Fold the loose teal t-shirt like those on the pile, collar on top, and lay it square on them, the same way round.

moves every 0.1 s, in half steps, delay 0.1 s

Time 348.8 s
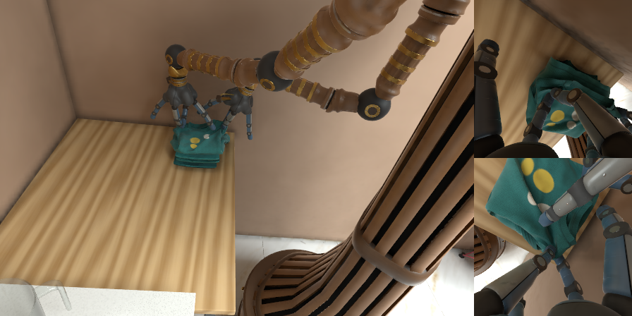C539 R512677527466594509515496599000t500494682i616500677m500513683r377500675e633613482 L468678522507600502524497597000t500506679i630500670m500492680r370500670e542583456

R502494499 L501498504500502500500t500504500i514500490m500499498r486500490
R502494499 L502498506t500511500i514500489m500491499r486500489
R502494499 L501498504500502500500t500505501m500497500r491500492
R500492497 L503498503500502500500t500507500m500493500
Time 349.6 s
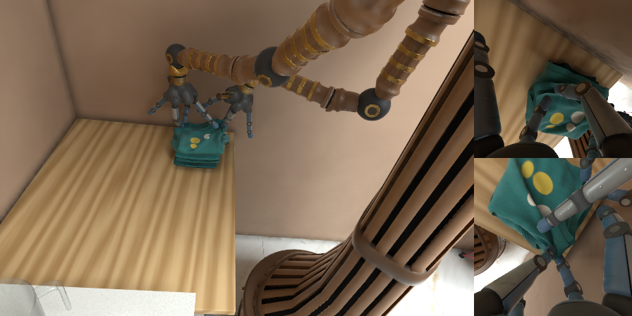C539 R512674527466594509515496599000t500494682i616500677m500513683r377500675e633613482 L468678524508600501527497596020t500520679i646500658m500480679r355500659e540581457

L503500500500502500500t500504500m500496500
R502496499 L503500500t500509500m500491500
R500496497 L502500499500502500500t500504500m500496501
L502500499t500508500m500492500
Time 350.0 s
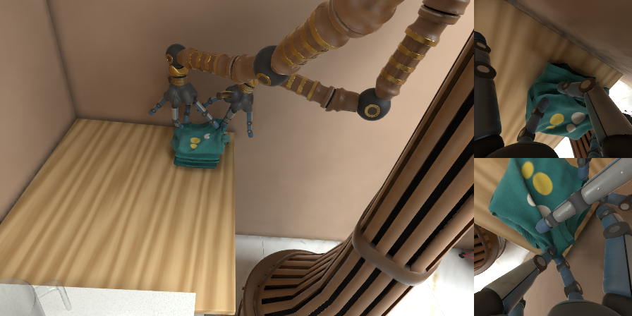C539 R512674527466594509515496599000t500494682i616500677m500513683r377500675e633613482 L468679524508600501528497596035t500528679i645500659m500473678r354500658e539580457

L502502499t500509500m500490500
R502498499 L502506499m500491500
L503508497
L502508496
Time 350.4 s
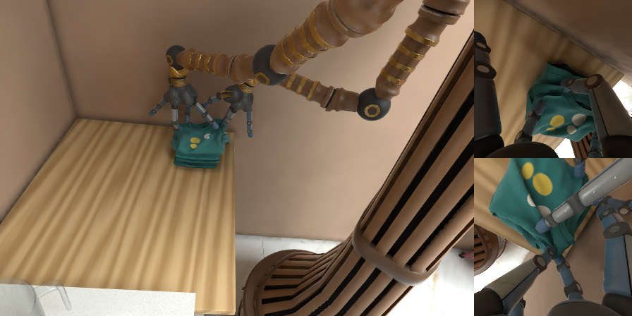C539 R512674527466594509515496599000t500494682i616500677m500513683r377500675e633613482 L469680525508600501529497596052t500536679i645500659m500464679r354500658e539580457

L502508496
L502508499
L502510499
L502512496
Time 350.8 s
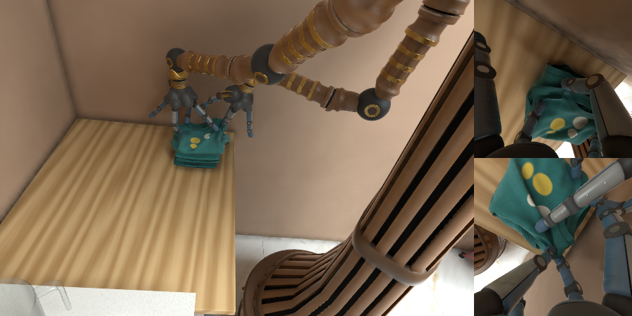C539 R512674527466594509515496599000t500494682i616500677m500513683r377500675e633613482 L468683525508600501528497596053t500537679i645500659m500463679r354500658e537579457

L503510497503502500500
hold
L503500497500500500500
hold
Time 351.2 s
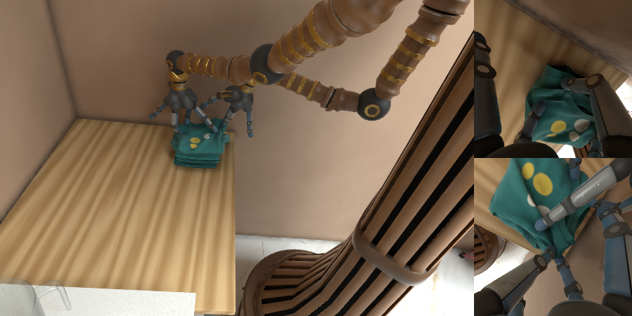C539 R512674527466594509515496599000t500494682i616500677m500513683r377500675e633613482 L468684524508600501529497596053t500537679i645500659m500464678r354500658e536579457

Lm501499501
hold
hold
hold
hold
hold
Rm500473484
hold
Lm502499501
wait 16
Lm501498501
hold
hold
L503502497
L503504497500500500500
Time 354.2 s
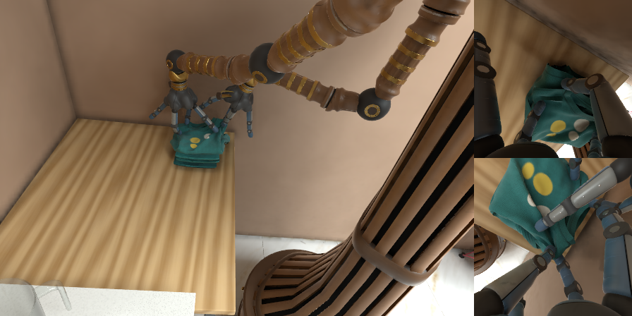C539 R512674527466594509515496599000t500494682i616500677m500513683r377500675e633613482 L468684525508600500529497596053t500537679i645500659m500463679r354500658e536579457

L503506497498500501500
L503508497498500501500
hold
L505506496500500500500t500497500m501503501
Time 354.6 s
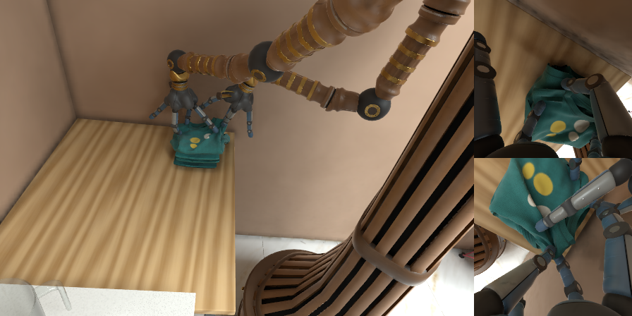C539 R512674527466594509515496599000t500494682i616500677m500513683r377500675e633613482 L468684525507600499529499596053t500537679i645500659m500464678r354500658e535578458

Lt500496499i500500499m500505499
Lt500492497i497500502m500511496r504500503
Lt500488495i493500505m500518493r508500506
Li493500505r508500506
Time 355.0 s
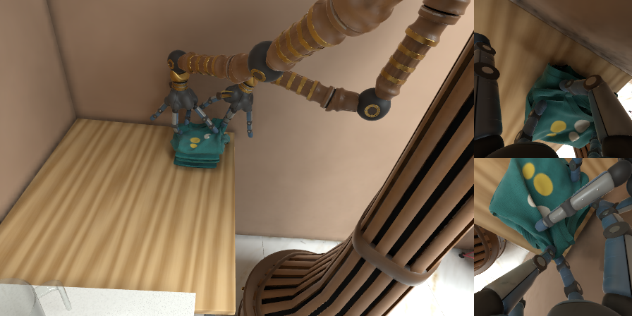C539 R512674527466594509515496599000t500494682i616500677m500513683r377500675e633613482 L469685524507600498529500596035t500528676i637500665m500473675r358500661e535578458

Li495500504r508500506
L503498497t500496499i498500502m500505498r508500506
Lm500503499r508500505
Lt500497500i499500500m500503500r508500505
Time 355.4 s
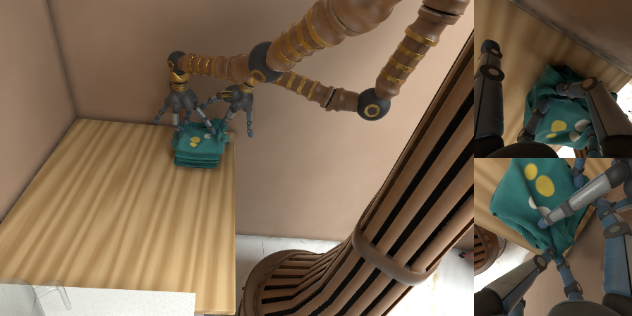C539 R512674527466594509515496599000t500494682i616500677m500513683r377500675e633613482 L469685525507600499529499596018t500521673i630500670m500483672r368500668e536579458

Li499500501m500503500r508500505
L502498499t500498500i497500502m500503500r508500505
Lt500497500i495500503m500503499r509500505
Li498500501m500503499r508500504
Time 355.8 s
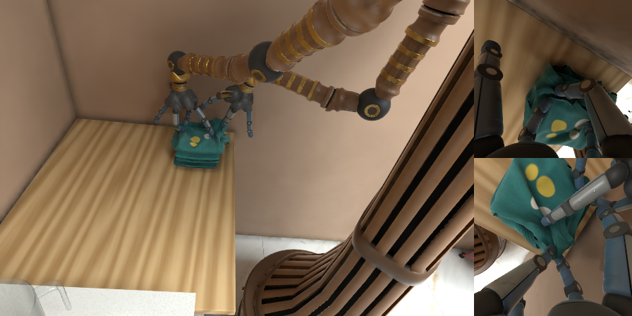C539 R512674527466594509515496599000t500494682i616500677m500513683r377500675e633613482 L469685525507600499529499596013t500518674i628500672m500486672r377500674e535578458

L503498497t500497499i498500501m500503499r507500503
Li498500501m500503499
Lt500498500i497500502m500503500
L503498497t500498500
L503498500i498500501
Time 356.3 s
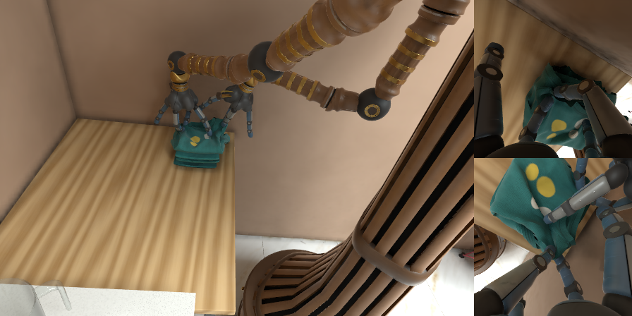C539 R512674527466594509515496599000t500494682i616500677m500513683r377500675e633613482 L469685525507600499529499596006t500515673i624500674m500489671r383500676e535578458

Lt500497499i500500499m500503499
Li500500499
Lt500498500i498500501
Lt500498500i495500502m500503499
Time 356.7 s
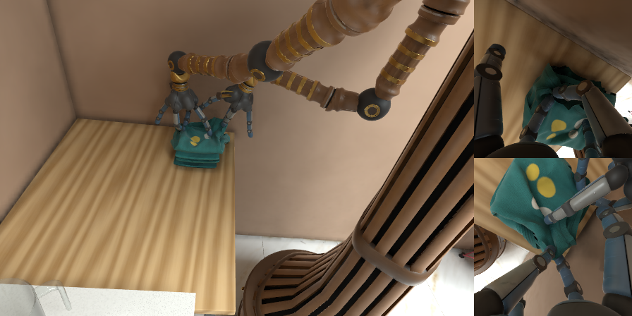C539 R512674527466594509515496599000t500494682i616500677m500513683r377500675e633613482 L469685525507600499529499596002t500513673i623500674m500491671r384500676e535578458

Li494500503
hold
Lt500497499i497500501m500504499
hold
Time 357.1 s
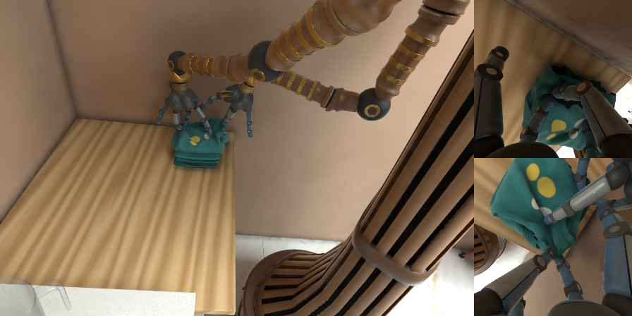C539 R512674527466594509515496599000t500494682i616500677m500513683r377500675e633613482 L469685525507600499529499596001t500512674i615500677m500492672r384500676e535578458

hold
Lt500496499m501504498
Lm501505498
hold
Lt500496498m500506497
Lt500495498
hold
Lt500495497m500507496
Lt500495497
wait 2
L503496495
L502492493
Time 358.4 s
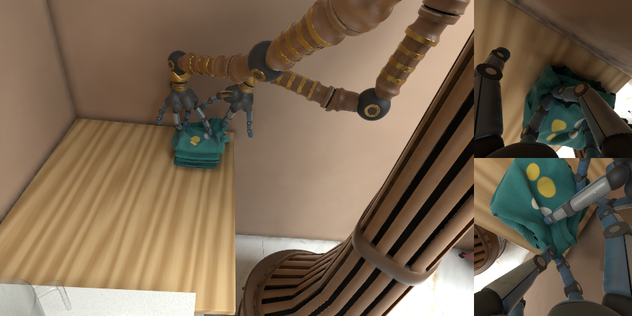C539 R512674527466594509515496599000t500494682i616500677m500513683r377500675e633613482 L469685525507600499529499596000t500511675i615500677m500492673r384500676e536578458

L503488492
L502484490
L502482490
L503480492
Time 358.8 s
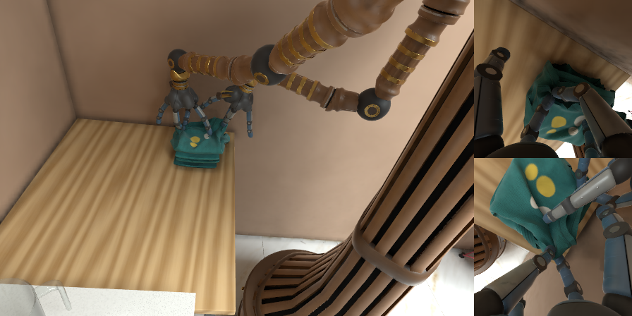C539 R512674527466594509515496599000t500494682i616500677m500513683r377500675e633613482 L469682524507600499529499596000t500511675i615500677m500492673r384500677e539581457

L502480490
L504480489
L504482489e505498506
L502484490
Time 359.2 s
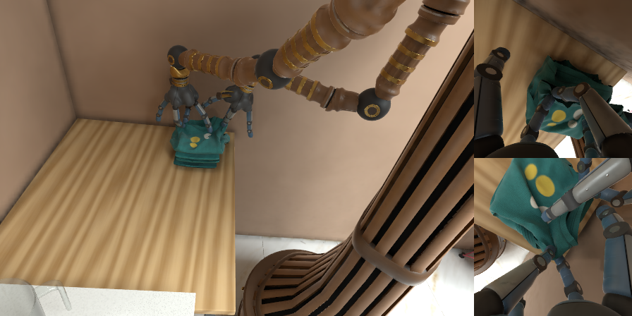C539 R512674527466594509515496599000t500494682i616500677m500513683r377500675e633613482 L469678522507600499529499596000t500511675i615500677m500492673r384500677e542582456

L502488496
hold
hold
hold
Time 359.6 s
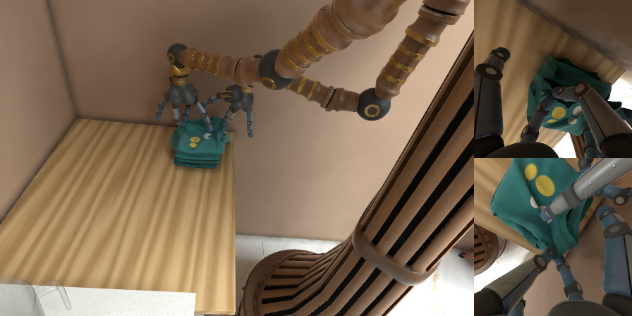C539 R512674527466594509515496599000t500494682i616500677m500513683r377500675e633613482 L469677522507600499529499596000t500511675i615500677m500492673r384500677e543582457

hold
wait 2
R502494493502498499500 L500492494503502500500
R502488487502496499500 L499486490503504500500
R501486483502494499500 L501482486503506500500
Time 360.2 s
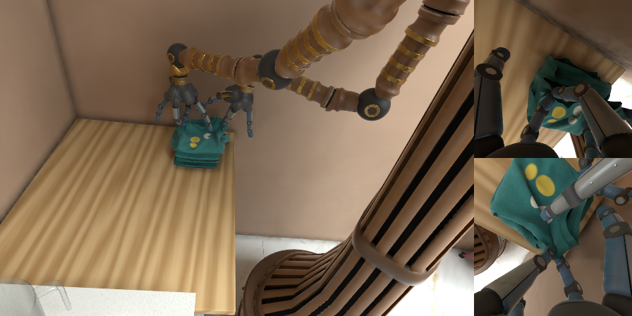C539 R512673526466594509514496599000t500494682i616500677m500513683r377500675e633613482 L469676521507600500530498595000t500511675i615500677m500492673r384500677e544584456

R500484482502492499500 L501480486504506502500
R501482480503490500500 L500480484504506502500
R501482477503490500500 L500480482504506502500
R500482476503490500500 L499480477504506502500
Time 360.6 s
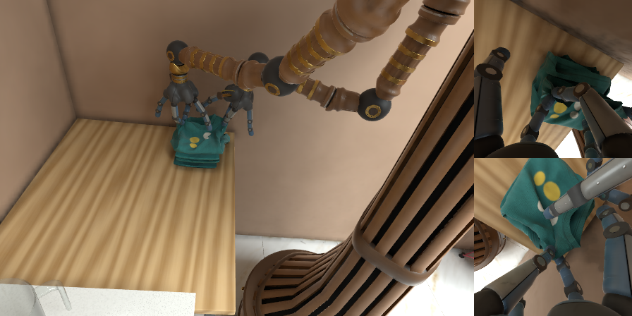C539 R512670522466594508508494600000t500494682i616500677m500513683r377500675e634613481 L469672519506600502534496594000t500511675i615500677m500492673r384500677e548587453

R498480473503488500500 L500478476506506500500
R498478470503488497500 L497476476506508500500
R498478467503490497500 L496478471504508502500
R497476466503494500500 L496476469504504502500
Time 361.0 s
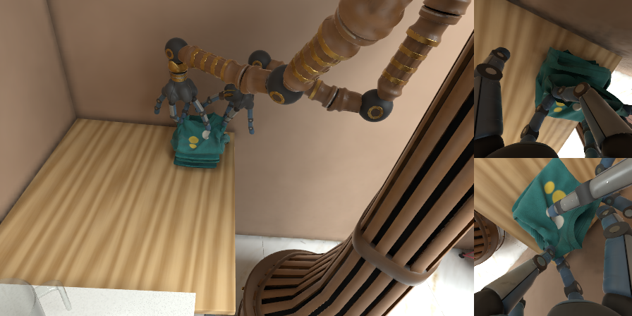C539 R511666516466594507499492600000t500494682i616500677m500513683r377500675e634613480 L468667514505600506540492592000t500511675i615500677m499492673r384500677e551591449

R499476466503498500500 L499476466504502499500
R500476463503498500500 L498474464504500499500
R497476460 L497476460503500500500
R497478460503500500500 L497478460503500500500
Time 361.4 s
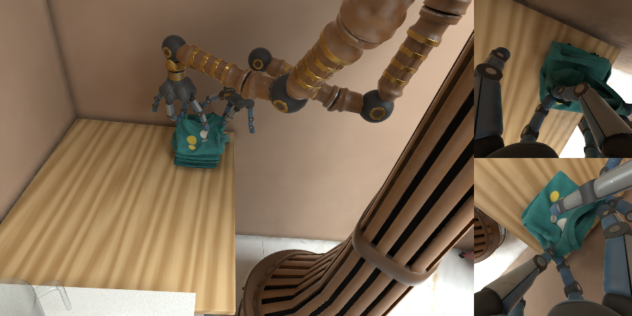C539 R511660509466594509497490599000t500494682i616500677m500513683r377500675e635614479 L467662507504599510541489591000t500511675i615500677m499492673r384500677e554595444

R497480460 L498482459504500499500
R497486460502500499500 L497486460
R500490463 L498490462502500499500
R501492465 L501494465503500500500
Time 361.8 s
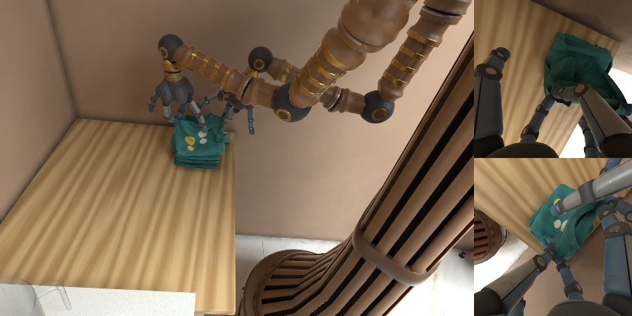C539 R510657500466594510497488599000t500494682i616500677m500513683r377500675e635614478 L466659498504599512541487590000t500511675i615500677m499492673r384500677e555599439

R501494465 L504494465503500500500
R504494468 L505496466503500500500
R505496472 L503496470
R503498473 L503498473502500499500
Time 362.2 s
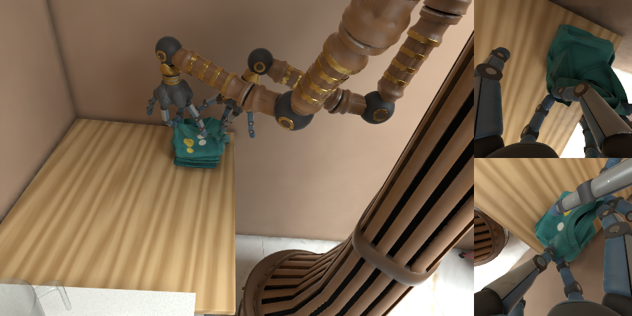C539 R510656493466594510497488599000t500494682i616500677m500513683r377500675e635614477 L466658491504599515541485590000t500511675i615500677m499492673r384500677e557602434

R503498476 L504498478502500499500
R504498486 L502498485
hold
hold
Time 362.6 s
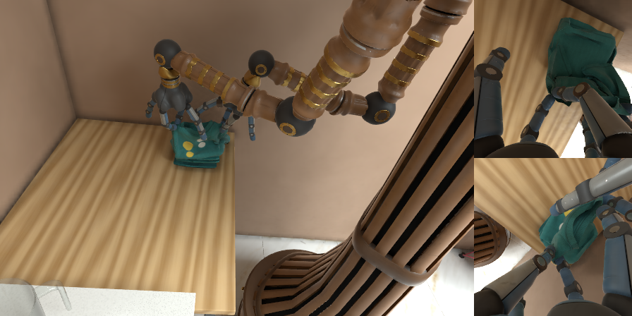C539 R510656489466594510497488599000t500494682i616500677m500513683r377500675e635614477 L467658487504599515541484590000t500511675i615500677m499492673r384500677e557603431

hold
L503498500
R503500500501500502500 L503498500
hold
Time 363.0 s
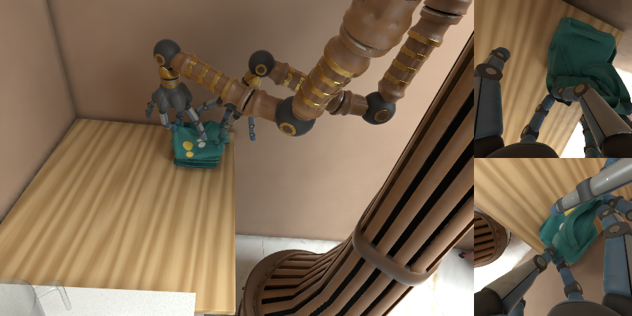C539 R510656490466594510497488599000t500494682i616500677m500513683r377500675e636614477 L467658487504599515541484590000t500511675i615500677m499492673r384500677e557603432

R502498499 L503498500
hold
hold
L503500500
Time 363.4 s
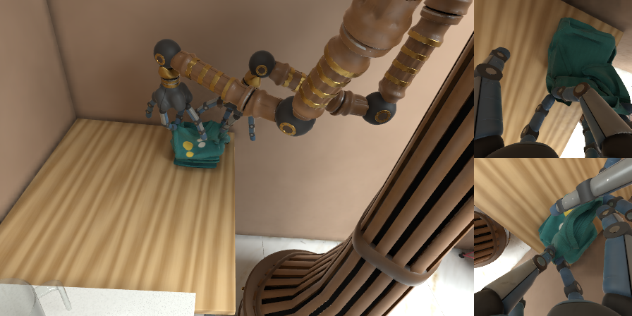C539 R510656490466593511497488599000t500494682i616500677m500513683r377500675e636614477 L467658487504599515541484590000t500511675i615500677m499492673r384500677e557603432

hold
hold
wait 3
R502496499 L502494499
R502486499e496488501 L502486499e499484508
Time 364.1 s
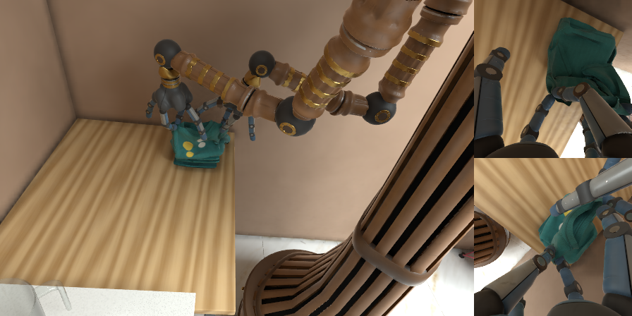C539 R510656490466593511497488599000t500494682i616500677m500513683r377500675e636614477 L467658487504599515541484590000t500511675i615500677m499492673r384500677e557603432

R502474499e496474501 L502474499e499470508
R503464500e496462501 L503464500e498460504
R504456499e496458501 L504456499e497456503
R503448497e494456500 L503446497e497454505
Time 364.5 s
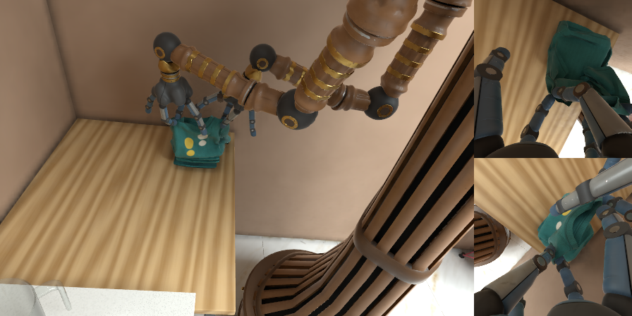C539 R510648490466593511497488599000t500494682i616500677m500513683r377500675e636607477 L467650487504599515541484590000t500511675i615500677m499492673r384500677e557595432

R502446499e493458501 L502446499e497454508
R502452499e493458501 L500452500e495456507
R503458500e496458501 L502456499e497456505
R502458499e496458501 L502458499e498456504
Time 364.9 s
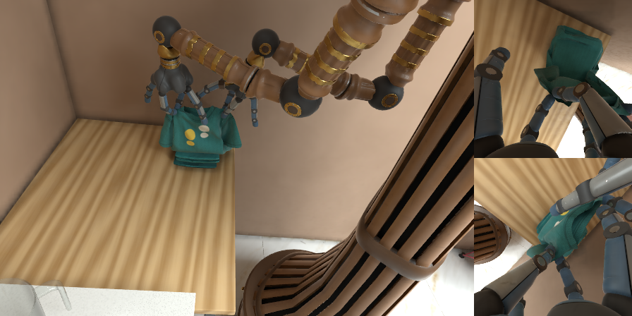C539 R510638489466593510497488599000t500494682i616500677m500513683r377500675e635597477 L467640487504599515541484590000t500511675i615500677m499492673r384500677e557586433

R503460500e496458501 L503460500e497456503
R503458500e496458501 L503458500e497456503
R502458499e496458501 L502456499e498456504
R502458499e496458501 L503458497e498456504
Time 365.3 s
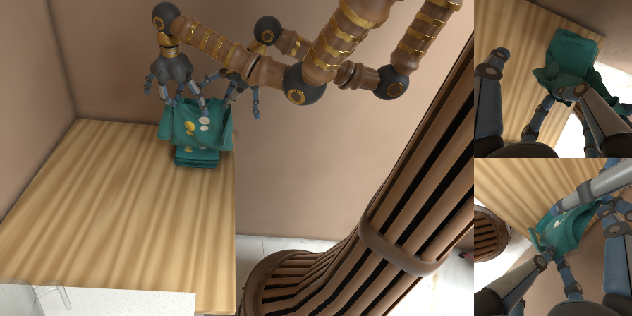C539 R510629490466593511497488599000t500494682i616500677m500513683r377500675e635588477 L467631487504599515541484590000t500511675i615500677m499492673r384500677e557577433

R502460499e496458501 L504458499e498456504
R504456499e496458501 L503454500e497456505
R504456499e494458500 L502456499e495456504
R502458499e494458500 L502460499e495456504
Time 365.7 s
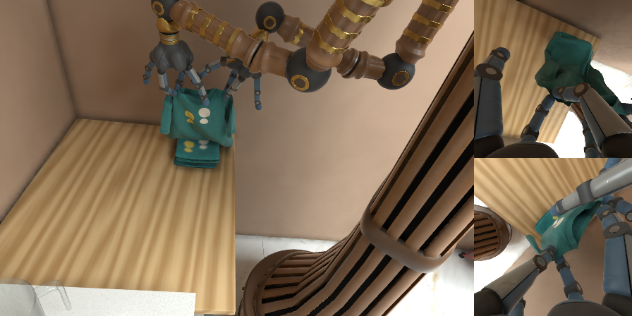C539 R510620490466593511497488599000t500494682i616500677m500513683r377500675e635579477 L467621487504599515541484590000t500511675i615500677m499492673r384500677e557568433

R502458499e494458500 L502458499e497456505
R503460500e496458501 L502458499e497456505
R503458497e496458501 L504458499e498456504
R503460500e496458501 L504460499e497456503
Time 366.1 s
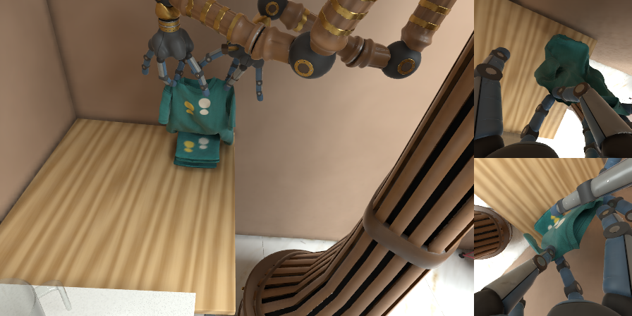C539 R510611490466593511497488599000t500494682i616500677m500513683r377500675e636570477 L467613487504599515541484590000t500511675i615500677m499492673r384500677e557559433

R502468499e497458500 L503468500e497458503
R503480500e498470501 L502480499e497470503
hold
R503498500
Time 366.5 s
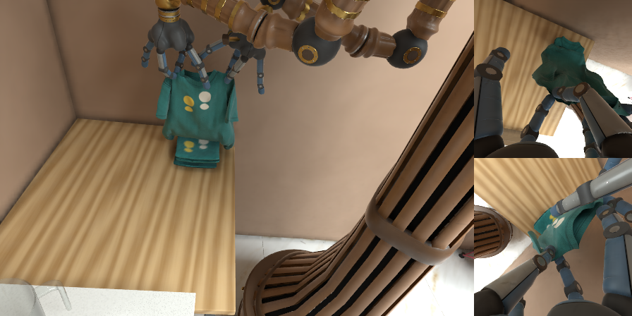C539 R510606490466593511497488599000t500494682i616500677m500513683r377500675e636564477 L467608487504599515541484590000t500511675i615500677m499492673r384500677e557553432

hold
hold
hold
hold
